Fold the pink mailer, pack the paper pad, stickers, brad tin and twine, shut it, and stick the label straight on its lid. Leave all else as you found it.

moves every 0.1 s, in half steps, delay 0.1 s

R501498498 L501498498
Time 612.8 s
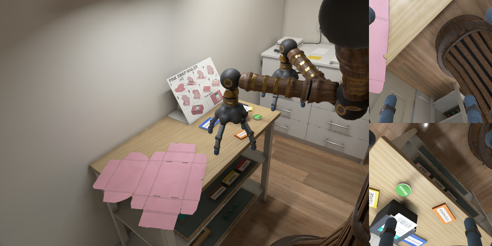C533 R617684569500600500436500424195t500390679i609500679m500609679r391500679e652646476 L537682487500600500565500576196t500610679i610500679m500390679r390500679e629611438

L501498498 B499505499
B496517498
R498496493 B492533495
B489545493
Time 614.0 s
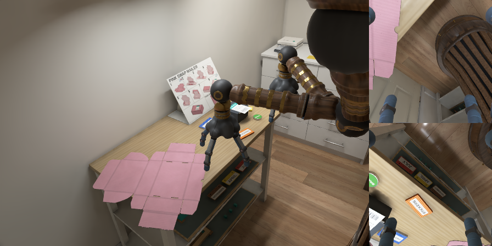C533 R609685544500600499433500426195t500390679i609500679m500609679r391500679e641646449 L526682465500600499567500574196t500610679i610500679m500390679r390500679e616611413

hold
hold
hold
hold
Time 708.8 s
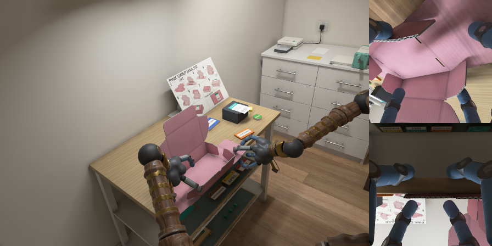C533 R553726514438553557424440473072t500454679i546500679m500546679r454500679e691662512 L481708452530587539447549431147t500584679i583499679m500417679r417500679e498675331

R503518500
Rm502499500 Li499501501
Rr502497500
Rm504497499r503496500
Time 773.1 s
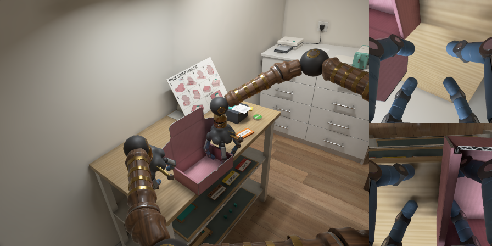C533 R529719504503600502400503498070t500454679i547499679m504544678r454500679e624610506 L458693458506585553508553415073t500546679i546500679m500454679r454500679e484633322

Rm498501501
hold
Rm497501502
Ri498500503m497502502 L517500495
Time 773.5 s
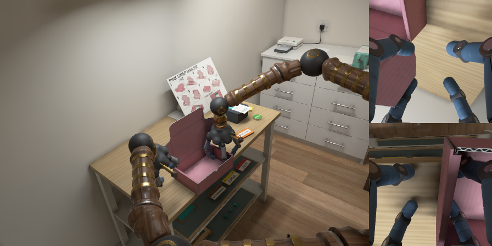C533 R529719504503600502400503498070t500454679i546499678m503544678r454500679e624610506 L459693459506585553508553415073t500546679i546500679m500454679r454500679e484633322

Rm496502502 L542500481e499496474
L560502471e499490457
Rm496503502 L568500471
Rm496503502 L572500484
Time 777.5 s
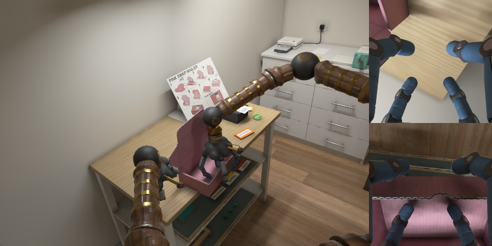C533 R521716474509599493402508484092t500444679i556500679m500557679r444500679e611612498 L456693444497585553523553418073t500546679i546500679m500454679r454500679e485631307

R460502536503506503500 L459498545500506500500
R458498535503506503500 L458498543501506501500
R460498533503506503500 L460498542501504501500e499508568
R460500533503506503500 L461496543500504503500e502502568
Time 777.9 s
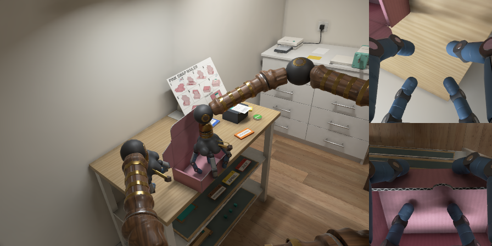C533 R512717482508599493401507489092t500444679i556500679m500557679r444500679e605615494 L447693454500585553519553417073t500546679i546500679m500454679r454500679e484632319

R460500536504506504500 L459496545500506503500e504504577
R458500535504506504500 L459498545501506501500e507508580
R464498532503506503500 L462498539501504501500
R496500517499504499500 L479498524
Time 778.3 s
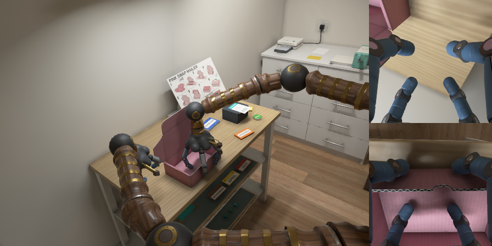C533 R502717489506600495400506493092t500444679i556500679m500557679r444500679e599619489 L437693463502584553515553416073t500546679i546500679m500454679r454500679e486633334

R528502504495502494500
R530520500496500496500
R516534499e492528494
R509534498e488524489
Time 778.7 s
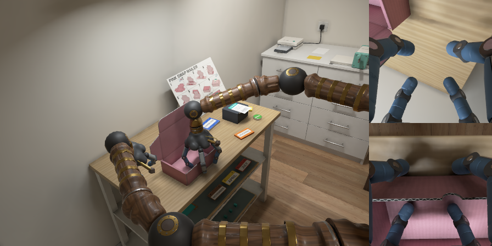C533 R504718491508599492400507494092t500444679i556500679m500556678r444500678e600620490 L436693465502584554514553416073t500546679i546500679m500454679r454500679e486633336

hold
hold
Rr498502502
hold
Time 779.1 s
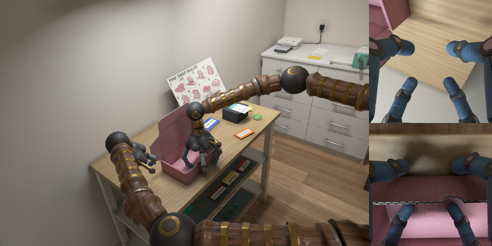C533 R504719491505600494400505494091t500444679i556500679m501555677r445498677e601620491 L436693465502584554514553416073t500546679i546500679m500454679r454500679e486633336

Rm498501503r497503503
Rm497501503 L500496500
Rr497503504 L500496500
Rr496504504
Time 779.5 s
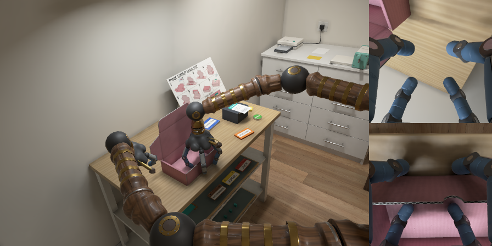C533 R504719491505600495400505494091t500444679i556500679m501555678r445498678e601620491 L435693465502584554514553416073t500546679i546500679m500454679r454500679e486633336

Rm497502503
Rm496502502
Rm496502502r495504503
Rr495505503 L515498508
Rr494505503 L541498519500498500500
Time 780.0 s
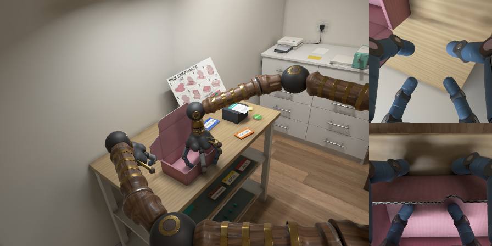C533 R504719491505600495400505494091t500444679i556500679m501555679r446499679e601619491 L436692465502584554514553416073t500546679i546500679m500454679r454500679e486633336

Rm495502502 L563500522
L567500512500498500500e496490487
Rm495502502r493506503 L562500498
Rm495503502 L562498485
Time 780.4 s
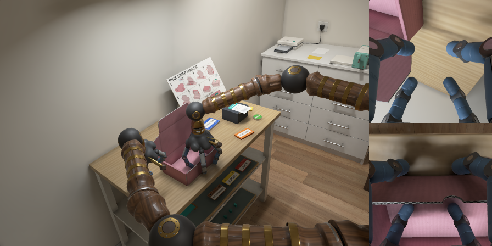C533 R504719491505600495400505494091t500444679i556500679m501556679r445499679e601619491 L448693468500584554516553417073t500546679i546500679m500454679r454500679e485631332

L563498481499500499500
Rm495503502r493506502 L565498485
Rm495503502 L567500497e499492484
Rr493507502 L566500511m505502499e500492500
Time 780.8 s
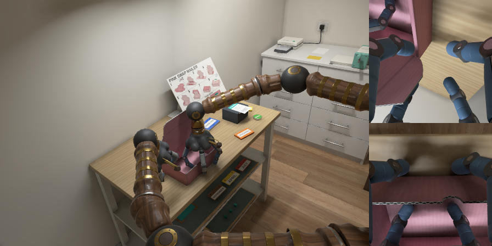C533 R504718491505600495400505494091t500444679i556500679m500556679r444499679e601619491 L461692464500584554517553417074t500546679i546500679m496453679r454500679e484630325

L552498516m506502499e501496507
L526500511m507501499
Lm507500500
Rr493507503 L501502501m506499500
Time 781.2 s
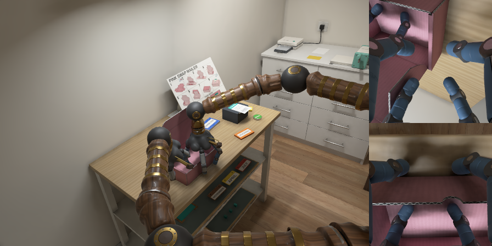C533 R504719491505600495400505494092t500444679i556500679m500556679r444499678e601619491 L470692466500584554517553417071t500546679i546500679m499455678r454500679e484629326

Rm495503502
Rr493508503 L506500519
L512500549m502498501
L509500570
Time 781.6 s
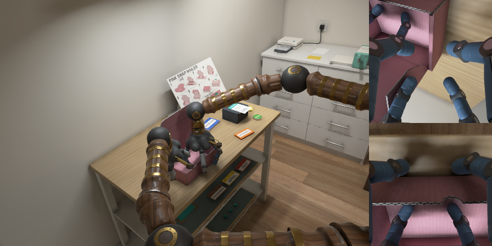C533 R504718491505600495400505495092t500444679i556500679m500556679r444499679e601619491 L470692469501584554516553417071t500546679i546500679m502455678r454500679e485630330

Rm496503502 L496500576m501498501e511498581
L479500573m500498501
L464500565
Rr492508502 L466500546m499497501
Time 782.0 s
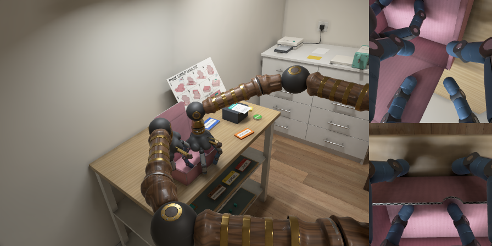C533 R504718491505600495400505494092t500444679i556500679m500556679r444500679e601620491 L468692484501585553516552416071t500546679i546500679m503455679r454500679e488630346

L482502522m498497500
Rm495503502 Lm497496500
hold
Lm496495501
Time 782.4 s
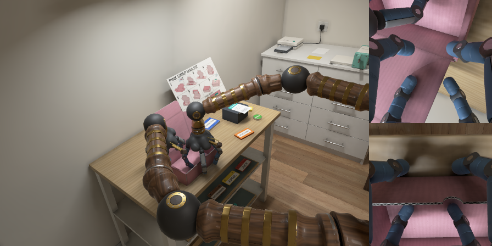C533 R504718491505600495400505495092t500444679i556500679m500556679r444500679e601620491 L464692488501585553516553416071t500546679i546500679m503456678r454500679e489631349

Rr492508503 Lm496495502
Lm495494502
hold
Lm495494501
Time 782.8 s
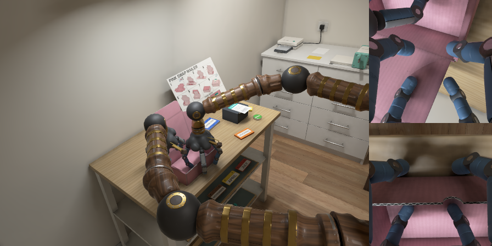C533 R504718491505600495400505495092t500444679i556500679m500557679r444500679e601620491 L464692488501585553516553416072t500546679i546500679m502455679r454500679e489631349

Lm495494501
Rr491508503 Lm495494501
hold
Lm495495501
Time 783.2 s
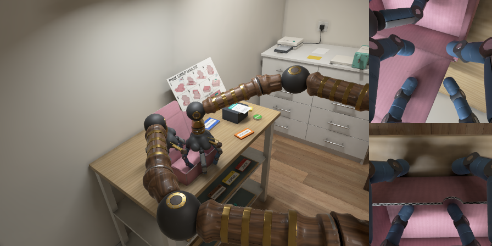C533 R504718491505600495400505495092t500444679i556500679m500557679r444500679e601620491 L464692488501585553515553416073t500546679i546500679m500454679r454500679e489631349

L509500484
Rm496502502 L527500452e486492448
L535500425e482488420
L532500412m499499501e485496411
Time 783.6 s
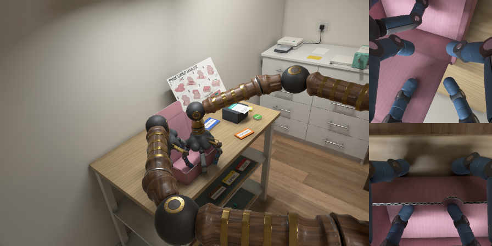C533 R504718491505600495400505495092t500444679i556500679m500556679r444500679e601620491 L468692482500584554516553417076t500546679i546500679m497450679r454500679e486629339

R507516499 L522500411m501500501e489502410
R509492498 L513502410m503502500e493502412
R511462498496498496500r491507502 L507502430m503504499e496502436
R511428498500498503500m500499500r495503500 L506496465m503504499
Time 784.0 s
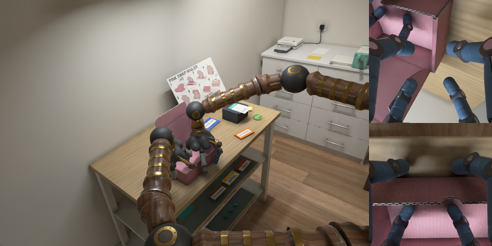C533 R505717491507600494400507494094t500444679i556500679m497559681r438507681e602617492 L471693463500584554516553417076t500546679i546500679m498451680r454500679e484629320

R517410498505498509500m503498499r505495498e529438517 L516494488493502501500t500505500i505500500m502497499r494500500
R523406501509498513500m504498498r508493498 L527490497483504502500t500510500i510500500m501491500r490500500
R536422513506498519500t500505500i494500500m503492498r510493498 L534492496476504503500m500491500
R555448534499500525500i490500500m501493499r512497499 L533494498473504503500
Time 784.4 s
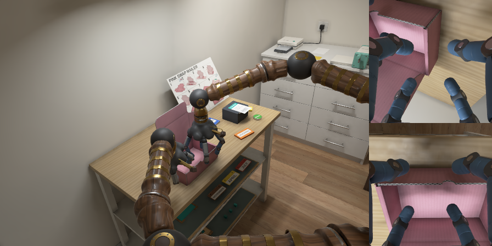C533 R508698491499600499400499493092t500444679i556500679m499556679r441502680e614601499 L475692460501588547514546413086t500553679i552500679m500448679r448500679e484623324

R571468549494502529500t500505500i495500500r507499499e628476568 L534494499473504503500
R578474554493502534500t500505500i495500500m500495500r506500500e641486564 L537492502474504501500
R569480562493502531500t500505500i497500500m500495500r505500500e632506554 L540496515473504503500
R547492573493502525500t500505498i492500498m500493498r508500498e598532541 L550502547470504503500
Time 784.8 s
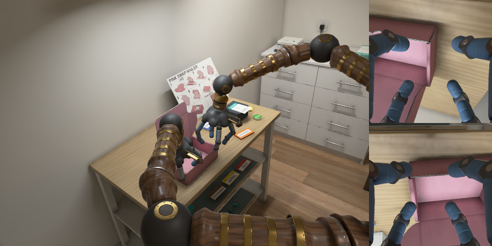C533 R522691501476597497403476494078t500451679i548500679m500549679r450500679e644596512 L482691459500596529511529405093t500556679i556500679m500444679r444500679e486615337

R528506585492504521500t500502500i499500500m500499500r502500500e569542529 L558508574469504501500
R521510589493504519500m500500501 L563512586467502500500
R521508586493504519500i502500501m500501501r499500501 L555524574472502501500e561506646
R524504583495504521500 L538550552483502502500
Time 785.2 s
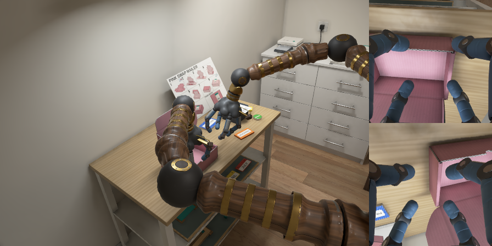C533 R528691520461592493408461498072t500454679i546500679m500546679r454500679e659605518 L494693474501600506508506401093t500556679i556500679m500444679r444500679e496613369

R517504582496504520500 L517572531489500499500
R504504580496504517500e521556508 L501586516490500492500
R483504577498504513500e489548502 L494584508492500488500
R458502570500502508500e449546497 L494570503492500488500
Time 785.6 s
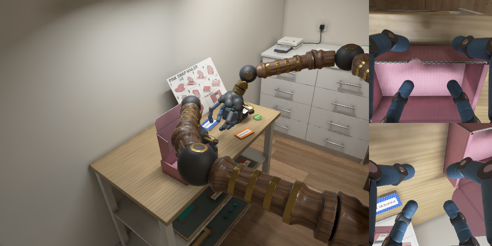C533 R530692539449586490414449502072t500454679i546500679m500546679r454500679e665616520 L498709481505600496508495400093t500556679i556500679m500444679r444500679e503625381

R439500558e418542490 L497554500493500493500
R432498553e396534483 L500546497
R444496539e410526481 L502536496
R469498517e447512486 Lr498498501
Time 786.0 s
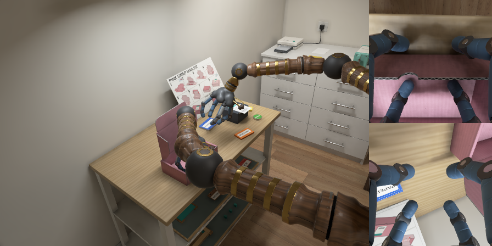C533 R517692552447584490415447503072t500454679i546500679m500546679r454500679e648623517 L497718482508599493508492401091t500556679i556500679m501446678r446502678e505630384

R490502504 L505532493m498497502r498497502
Lm497497502r497496502
Lm497496503r497495503
Lm497495503r497494503
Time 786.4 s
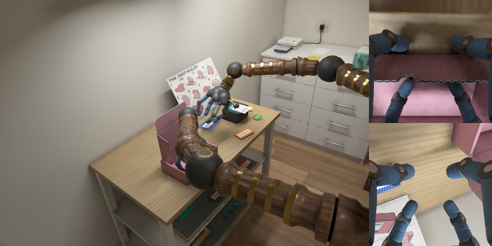C533 R515693554447584490415447503072t500454679i546500679m500546679r454500679e647623516 L497719482506600495508494400090t500556679i556500679m502447677r445503677e505630384

Lr496493504
R495498497 Lm496494504
Lm496493504r495492504
R496500498 Lm495493504
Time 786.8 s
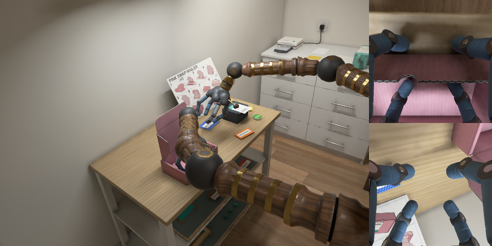C533 R515692553447584491415447503072t500454679i546500679m500546679r454500679e646623516 L497719482506600495508494400090t500556679i556500679m502446678r446503678e505630384

Lm495492504r494491503
Lr494491503
R497500497 Lm494491504
R481500479 Lr493490503
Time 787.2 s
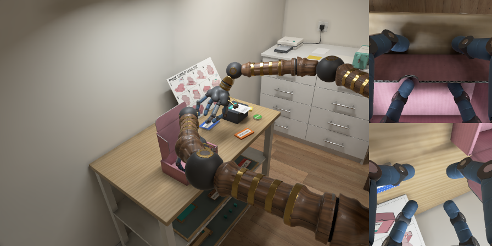C533 R514693553447584491415447503072t500454679i546500679m500546679r454500679e646623516 L497718482506600495508494400090t500556679i556500679m501446678r445502678e505630383

R461500457 Lm494490504
R469498442e485488495 Lm494490503r493489503
R492498437 Lm494489503
R519500440 Lr493488503
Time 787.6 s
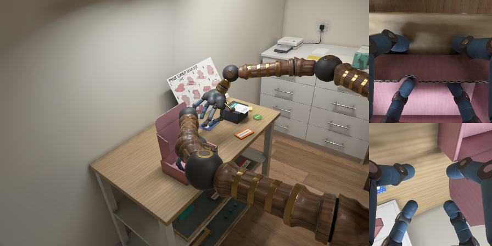C533 R509692542447584491415447503072t500454679i546500679m500546679r454500679e645620516 L497718482506600495508495400091t500556679i556500679m501446679r445502679e505630383

R531500442 Lm494489503r492488503
R532500439e535480509 Lm494489503
R522500435e528476504 Lm493488503
R502500431m504499500e506484500 Lr492488502
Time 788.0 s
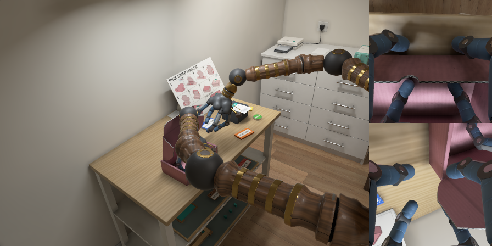C533 R516692529446584492416447503073t500454679i546500679m495547679r454500679e654615518 L497718482506600495508494401091t500556679i556500679m501446679r445502679e505629383

R482500432m506499500e480492496 Lm493487503r492487502
R456498448e458494489 Lr492487502
R438500467m507501500 Lr492487502
R430502488m508502500 Lm494487503r492487502
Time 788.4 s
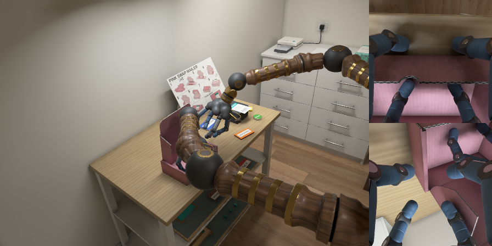C533 R509692519447584491415447504069t500454679i546500679m499544678r454500679e648613516 L497718482506600495508494401092t500556679i556500679m500445679r444501679e505630383

R427502506m506503500 Lm494487503r492487502
R431500522e425524476
R438500529m501504501e431520474
R461500522m499504501 Lm494486503
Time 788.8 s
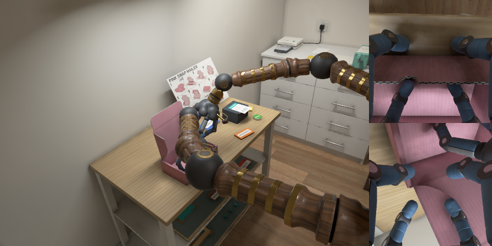C533 R494692522447584490415447503070t500454679i546500679m505544678r454500679e633618511 L497718482506600495508494400092t500556679i556500679m500445679r444501679e505630383

Rm499505501 Lr491487502
Rm498505502 Lm493486503
Rm497506502 Lr491487502
Rm496506502 Lr491487502
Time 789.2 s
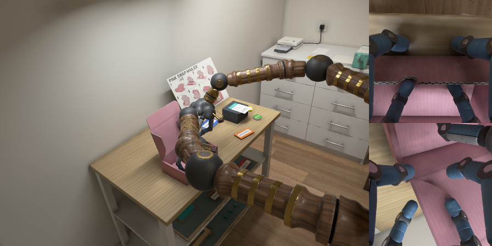C533 R493692523447584490415447502069t500454679i546500679m506544678r454500679e631619511 L497718481506600495508494400092t500556679i556500679m500444679r444500679e505630383

Rm495507502
Rm495507502
Rm494507502
Rm493507502
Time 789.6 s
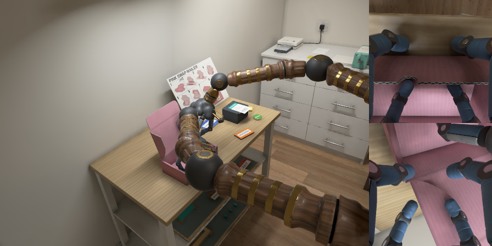C533 R493692523447584491415447502070t500454679i546500679m504545678r454500679e631619511 L497718481506600495508494400093t500556679i556500679m500444679r444500679e505630383

Rm492507502
hold
Rm493507501
Rm494506501 Lm493486503r490487502
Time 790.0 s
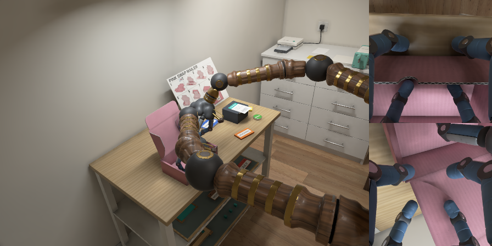C533 R493692523447584491415447502072t500454679i546500679m500547679r454500679e631619511 L497718481506600495508494400093t500556679i556500679m500444679r444500679e505630383

hold
hold
Rm497503501 Lm495487503
R506502500m498502501 Lr492492502
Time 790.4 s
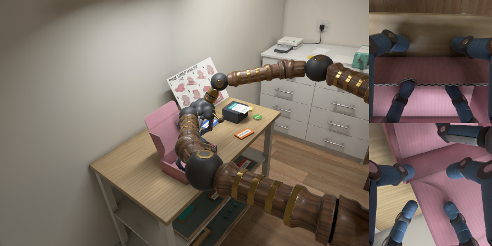C533 R493692523447584491415447502075t500454679i546500679m498549680r454500679e631619511 L497718482506600495508495400094t500556679i556500679m498443679r443495679e504630383

R534502491 Lm496488503r492493502
R568502482m499501500 Lm497488503r492494503
R586500485m499499500e581474527 Lr492495503
R590500489m500498499 L500528494m497488503
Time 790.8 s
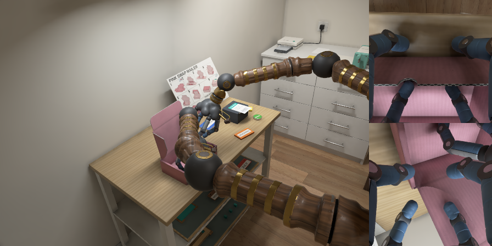C533 R505692520447584491416447503076t500454679i546500679m497550680r454500679e644614515 L497718482506600495508495400094t500556679i556500679m498443679r443495679e504630383

R589502498m501498499 L502506493r492496503
R591502502m503497499 L503480492493500493500m498489503r492497503
R591494494499498493500e570476509 L505448493499500499500r493498502e496472498
R597486480501498486500t500497500i503500500m502501500r497500500e558456502 L505418490504500504500m502502500r502506499e488450484
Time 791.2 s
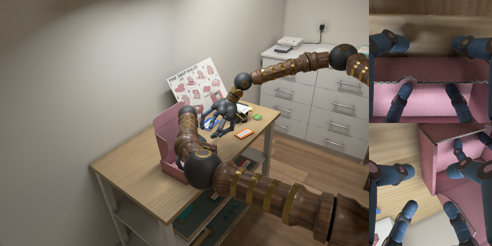C533 R524693521448585491415448503073t500454679i546500679m499547679r454500679e663610519 L497714482507600494508493401104t500556679i556500679m496433682r436491682e504626382

R599480470502498485500t500491500i508500500m501507500r491500500e552454499 L499404484511500509500m503509498r507508498e480442469
R598482471504498483500t500486500i514500500m500513500r486500500e551460497 L496412477515500511500m503511498e476444452
R595486477504498483500t500483500i517500500m500517500r483500500e548462494 L481436458522500507500m502508498r505504498e458452417
R592490477502498485500t500483500i518500500m500518500r482500500e547464493 L467460433528498502500e446472377
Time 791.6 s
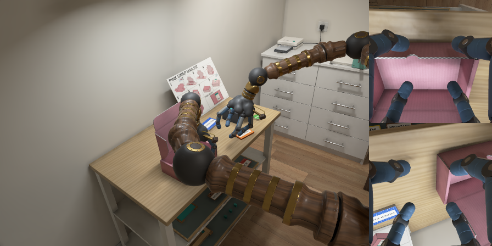C533 R545689515457590493410457501098t500441679i558500679m500558679r442500679e676598518 L496696477499600506508506400094t500556679i556500679m499442680r443499680e496613368

R592490477501498483500t500483500i519500500m500519500r481500500e547464490 L458470417533498498500e444490354
R593486475501498483500t500486500i516500500m500515500r484500500e546464488 L461472411531498496500e456504349
R598486474502498485500e553482490 L481476407519500497500e470500377
R599488476502498485500e557502495 L507484403501502499500e487490407
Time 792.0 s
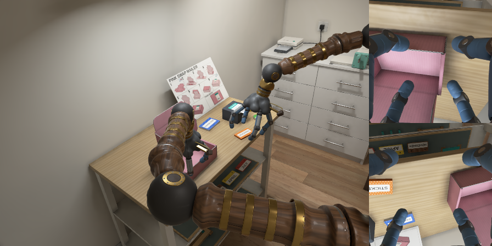C533 R565687510468594495405467499135t500422679i578500679m500577679r422500679e689590515 L488690459500597526509526404093t500556679i556500679m500444679r444500679e486609337

R599490478501498483500e554498492 L518488403493502498500e494484427
R596490478501498483500e556510493 L518490403490500498500e498482432
R596488475504498483500e556508490 L518492400490500498500e499482433
R596488475504500483500 L518490398489502499500e502484431
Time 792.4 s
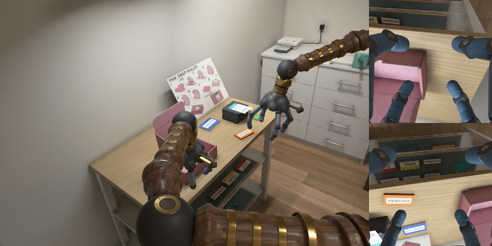C533 R586685506478598496402478497137t500421679i579500679m500578679r421500679e703590512 L492687438500598521509521403093t500556679i556500679m500444679r444500679e486604319

R595488474501500483500e555506486 L518490398489502499500e505478434
R595488474501498483500e557512486 L517490399490502498500e509480433
R598488477502498485500e554496479 L517490402490502498500e511482431
R599488476504498483500e556510482 L518490400490502498500e516482431
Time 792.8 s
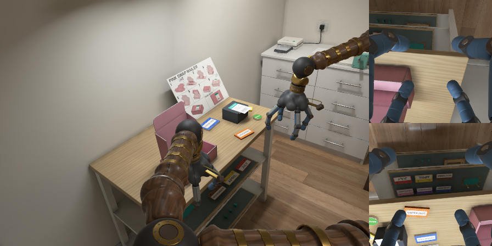C533 R607682501489599498401489496137t500421679i579500679m500578679r421500679e717589507 L496685416500599515507515401093t500556679i556500679m500444679r444500679e488599302

R598488474502500482500e555514480 L520490399490502501500
R592490477501500483500e547492474 L518490400490502501500
R560492486 L517488399490502498500
R523498493500500494500 L517490399490500498500
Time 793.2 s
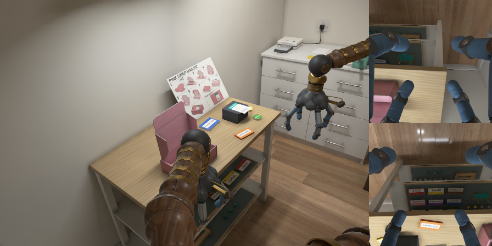C533 R625680497498600500400498496137t500421679i579500679m500578679r421500679e729589502 L500683394499600509506509401093t500556679i556500679m500444679r444500679e493595285

L515490400489500499500e531482429
L515490400489502499500e536478433
L518490400490502498500e541482429
R503498497 L519490405492502500500e543482434
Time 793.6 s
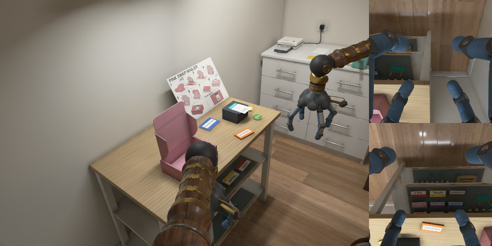C533 R625680497500600500400500496137t500421679i579500679m500578679r421500679e728589502 L504681372500600503505503400093t500556679i556500679m500444679r444500679e502591267

L512492438
L506496476496500498500
hold
hold
